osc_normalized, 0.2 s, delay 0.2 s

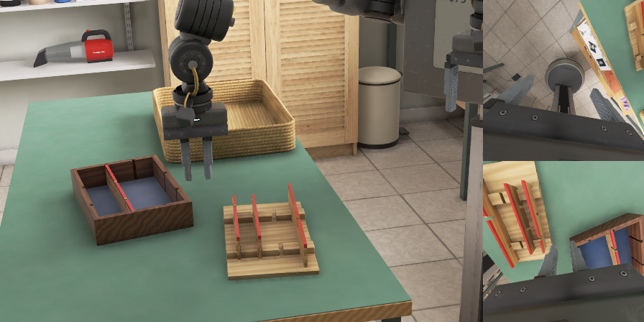R 602 -320 961, 0 0 -100, 74 -68 0, 24. L 372 106 1088, 0 0 -100, 0 -100 0, 110. Base. Camera 1557 595 1511, -71 -60 -37, -63 77 -4

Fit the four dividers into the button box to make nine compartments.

[-0.017, 0.126, -0.049, 0.001, 0.006, -0.038, 0.57, 0.000, 0.000, 0.000, 0.000, 0.000, 0.000, -1.00, 0.000, 0.000, 0.000]
